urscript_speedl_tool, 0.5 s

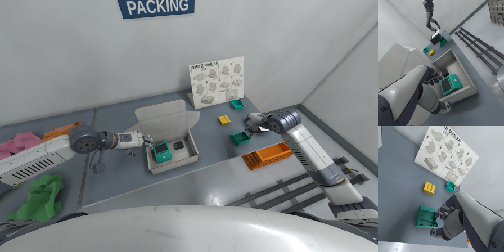R 309 535 382, 0 100 1, -5 -1 100, 29, tips 15 7 125, 21 50 126, 4 50 125, -13 51 122, -28 92 108. L -212 521 252, 5 99 10, -91 8 -41, 62, tips 15 -8 124, 21 -86 125, 4 -86 125, -13 -86 121, -27 -89 109. Base. Head 0 53. Camera 1484, 0 80 60, 100 0 0

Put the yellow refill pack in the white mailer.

speedl(in_tool([0.000, 0.000, 0.000, 0.00, 0.00, 0.00]), a=5) # right
rq_move(225) # right
set_thumb([0.000, 0.032, 0.000]) # right
set_index([0.000, 0.000, 0.000]) # right
set_middle([0.000, 0.000, 0.000]) # right
set_ring([0.000, 0.000, 0.000]) # right
set_little([0.001, -0.019, 0.002]) # right
speedl(in_tool([0.000, 0.000, 0.000, 0.00, 0.00, 0.00]), a=5) # left
rq_move(90) # left
set_thumb([0.000, 0.000, 0.000]) # left
set_index([0.000, 0.000, 0.000]) # left
set_middle([0.000, 0.000, 0.000]) # left
set_ring([0.000, 0.000, 0.000]) # left
set_little([0.000, 0.000, 0.000]) # left
set_base([0.000, 0.000, 0.000])
set_head([0.00, 0.00])
